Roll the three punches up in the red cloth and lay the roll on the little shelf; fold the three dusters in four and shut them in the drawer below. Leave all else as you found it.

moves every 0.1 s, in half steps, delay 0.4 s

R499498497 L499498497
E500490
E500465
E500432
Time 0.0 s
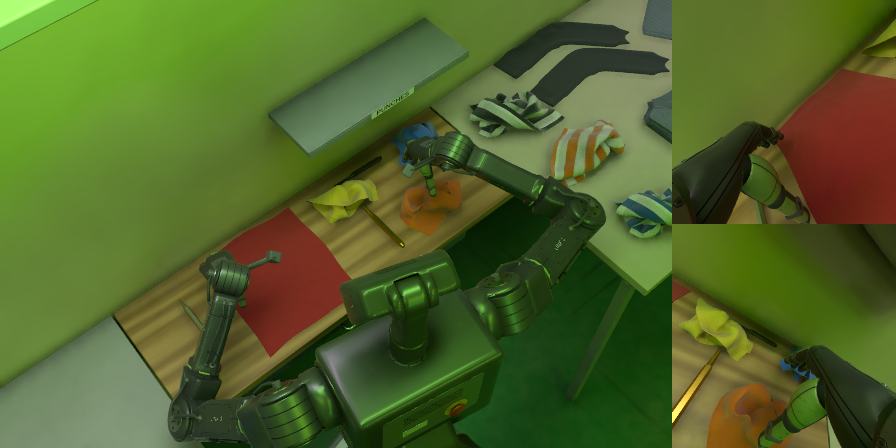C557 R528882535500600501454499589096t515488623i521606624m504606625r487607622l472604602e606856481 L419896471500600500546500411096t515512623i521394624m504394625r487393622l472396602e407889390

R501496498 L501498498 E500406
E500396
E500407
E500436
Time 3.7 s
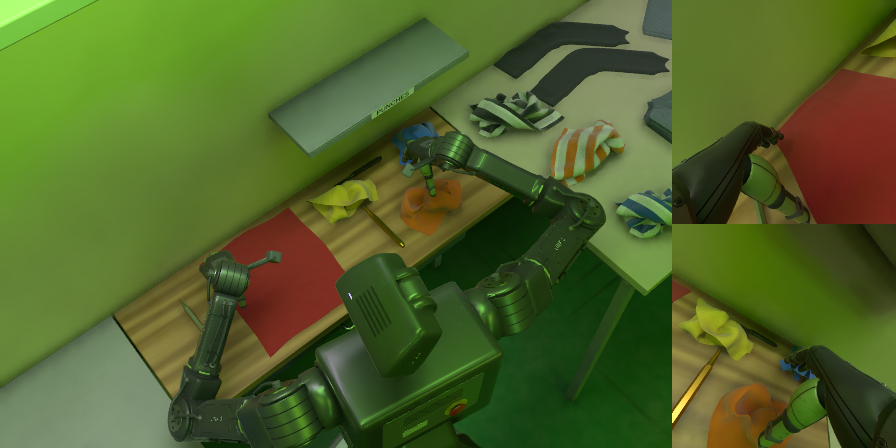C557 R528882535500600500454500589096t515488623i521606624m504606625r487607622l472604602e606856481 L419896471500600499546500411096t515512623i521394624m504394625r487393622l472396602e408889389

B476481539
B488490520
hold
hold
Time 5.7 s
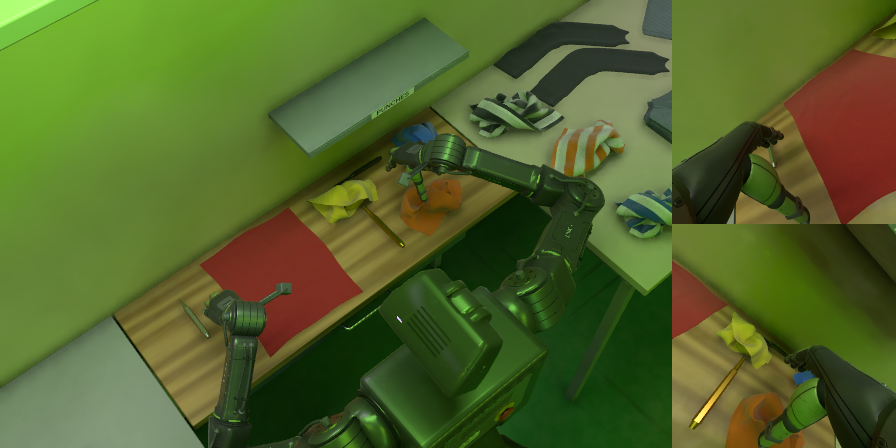C557 R520876527500600500439500579096t515488623i521606624m504606625r487607622l472604602e606849489 L424890445500600499562500421096t515512623i521394624m504394625r487393622l472396602e427882364

R499476497e501468498 L499476497e503470492
R499492497
hold
hold
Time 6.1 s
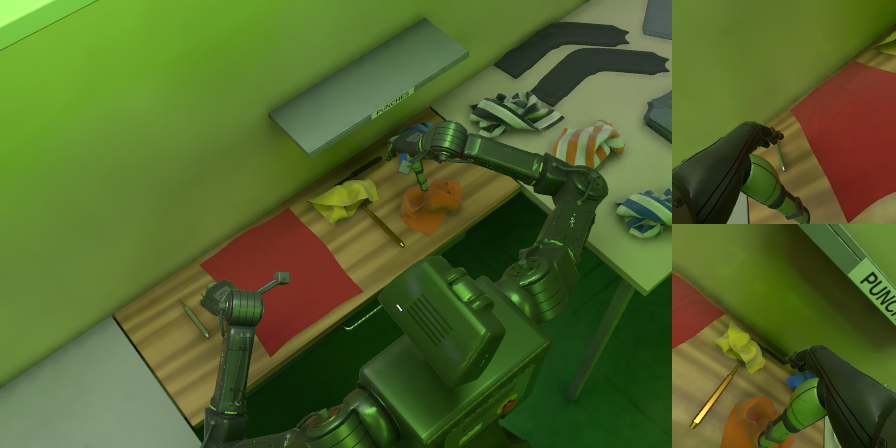C557 R520866527500600500439499579096t515488623i521606624m504606625r487607622l472604602e606840489 L424880445500600499562500421096t515512623i521394624m504394625r487393622l472396602e427873364

hold
hold
E493500
E474500
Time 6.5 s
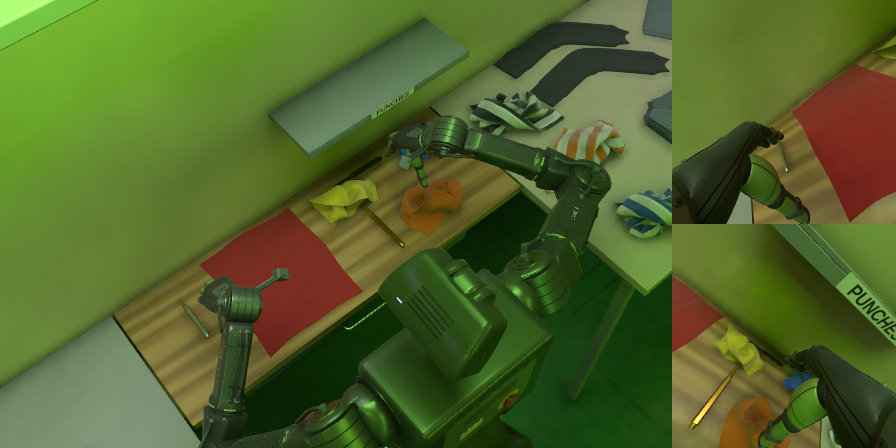C557 R520865527500600500439500579096t515488623i521606624m504606625r487607622l472604602e606838489 L424879445500600499562500421096t515512623i521394624m504394625r487393622l472396602e427872363

E447499
E416498
E387497
E363496
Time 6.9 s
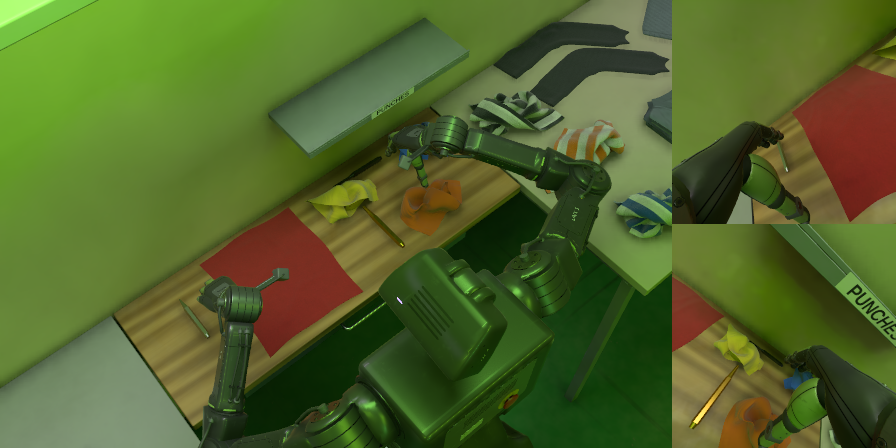C557 R520865527500600500439500579096t515488623i521606624m504606625r487607622l472604602e606838489 L424878445500600499562500421096t515512623i521394624m504394625r487393622l472396602e427872363

E346495
E337495
E336495
E343495
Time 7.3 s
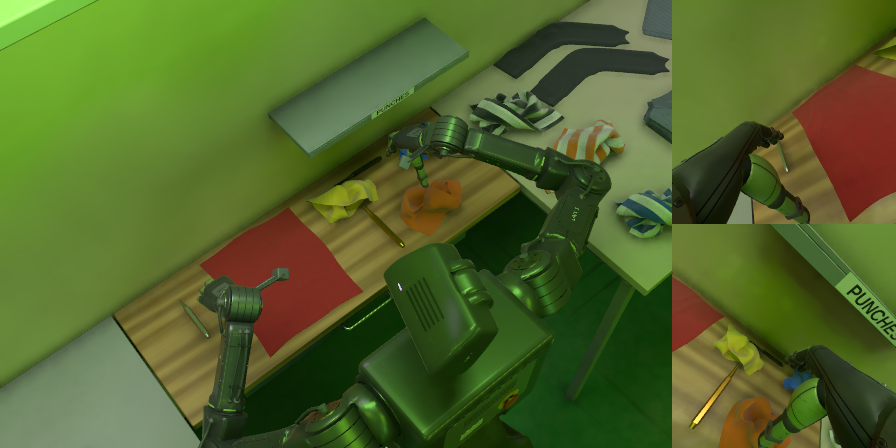C557 R520865527500600500439500579096t515488623i521606624m504606625r487607622l472604602e606838489 L424878445500600499562500421096t515512623i521394624m504394625r487393622l472396602e427872363

E358496
E380496
E408497
E441498
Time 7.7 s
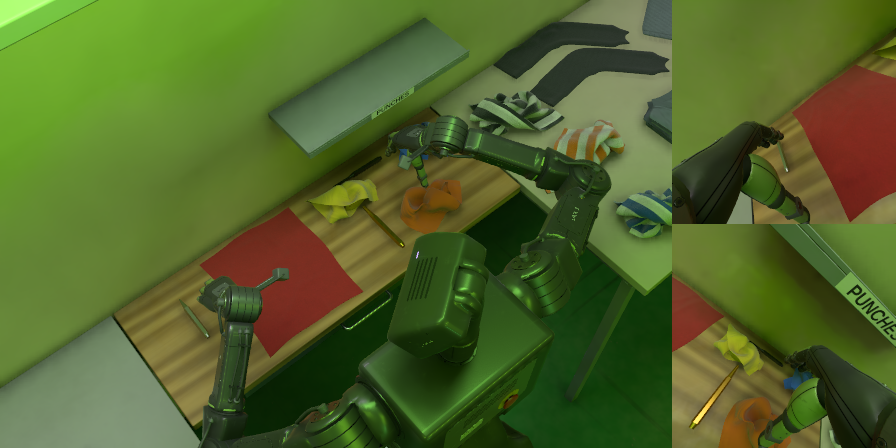C557 R520865527500600500439500579096t515488623i521606624m504606625r487607622l472604602e606838489 L424878445500600499562500421096t515512623i521394624m504394625r487393622l472396602e427872363

hold
hold
hold
hold
